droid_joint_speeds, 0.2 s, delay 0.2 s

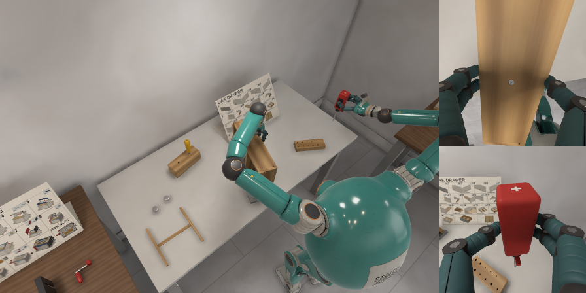R joints 14 121 -7 127 3 -20 -157, 547 -327 336, 92 25 -31, 27 -96 3, 35, tips 0 -22 142, 12 30 147, -12 30 148. L joints 111 65 -75 90 -75 97 -39, 518 209 280, 0 0 -100, 1 -100 0, 88, tips 0 53 145, 12 -51 146, -12 -52 146. Torso joints 452. Base. Camera -218 681 1403, 56 -22 -80, -38 -92 -2

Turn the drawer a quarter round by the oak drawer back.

[-0.01, 0.00, 0.01, 0.00, 0.00, 0.00, 0.00, 0.85, 0.000, 0.000, 0.000, 0.000, 0.000, 0.000, 0.000, 0.000, 0.000, 0.00, -0.02, -0.01, -0.08, 0.01, -0.01, 0.30, 0.42, 0.000, 0.000, 0.000, 0.000, 0.000, 0.000, 0.000, 0.000, 0.000, 0.000, 0.000, 0.000, 0.00]
